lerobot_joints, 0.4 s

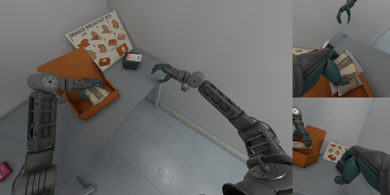R joints 7 51 -8 110 81 -30 -11, 583 -259 944, 44 50 -74, 75 25 61, 50, tips 15 14 124, 21 79 125, 4 79 126, -13 80 121. L joints 50 19 -28 81 59 -89 -40, 624 120 932, 6 4 -100, -34 94 2, 87, tips 20 -14 125, 21 -116 119, 4 -115 120, -12 -115 117. Torso joints 288. Base. Camera 220 -27 1435, 45 -20 -87, -41 -91 0
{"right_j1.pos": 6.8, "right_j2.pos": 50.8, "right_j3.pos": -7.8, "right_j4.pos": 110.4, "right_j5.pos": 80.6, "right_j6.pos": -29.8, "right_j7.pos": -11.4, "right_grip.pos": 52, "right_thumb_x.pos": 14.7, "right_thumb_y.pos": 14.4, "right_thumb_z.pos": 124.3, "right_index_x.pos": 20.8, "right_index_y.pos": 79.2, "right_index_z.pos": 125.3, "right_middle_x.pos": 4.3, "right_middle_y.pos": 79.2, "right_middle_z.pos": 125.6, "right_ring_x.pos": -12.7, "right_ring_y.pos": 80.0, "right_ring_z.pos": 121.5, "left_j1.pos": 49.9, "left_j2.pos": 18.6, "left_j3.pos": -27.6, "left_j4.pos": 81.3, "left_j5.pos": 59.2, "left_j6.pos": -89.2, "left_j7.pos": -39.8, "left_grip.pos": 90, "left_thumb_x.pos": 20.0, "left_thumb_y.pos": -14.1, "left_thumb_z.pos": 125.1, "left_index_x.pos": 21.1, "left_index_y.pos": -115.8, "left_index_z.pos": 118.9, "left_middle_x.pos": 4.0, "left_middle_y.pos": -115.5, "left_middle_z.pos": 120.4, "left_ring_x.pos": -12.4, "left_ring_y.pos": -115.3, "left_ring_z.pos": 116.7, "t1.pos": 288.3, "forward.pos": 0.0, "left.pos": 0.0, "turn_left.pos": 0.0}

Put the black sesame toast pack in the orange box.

{"right_j1.pos": 6.7, "right_j2.pos": 50.8, "right_j3.pos": -7.7, "right_j4.pos": 110.5, "right_j5.pos": 80.7, "right_j6.pos": -29.7, "right_j7.pos": -11.4, "right_grip.pos": 52, "right_thumb_x.pos": 14.7, "right_thumb_y.pos": 14.5, "right_thumb_z.pos": 124.3, "right_index_x.pos": 20.9, "right_index_y.pos": 79.4, "right_index_z.pos": 125.3, "right_middle_x.pos": 4.3, "right_middle_y.pos": 79.0, "right_middle_z.pos": 125.6, "right_ring_x.pos": -12.8, "right_ring_y.pos": 80.5, "right_ring_z.pos": 121.9, "left_j1.pos": 55.6, "left_j2.pos": 14.6, "left_j3.pos": -28.9, "left_j4.pos": 68.5, "left_j5.pos": 58.4, "left_j6.pos": -85.9, "left_j7.pos": -45.1, "left_grip.pos": 75, "left_thumb_x.pos": 20.1, "left_thumb_y.pos": -17.6, "left_thumb_z.pos": 124.2, "left_index_x.pos": 21.4, "left_index_y.pos": -114.0, "left_index_z.pos": 119.0, "left_middle_x.pos": 4.0, "left_middle_y.pos": -114.7, "left_middle_z.pos": 120.7, "left_ring_x.pos": -12.5, "left_ring_y.pos": -114.5, "left_ring_z.pos": 117.1, "t1.pos": 288.3, "forward.pos": 0.1, "left.pos": 0.0, "turn_left.pos": 0.0}
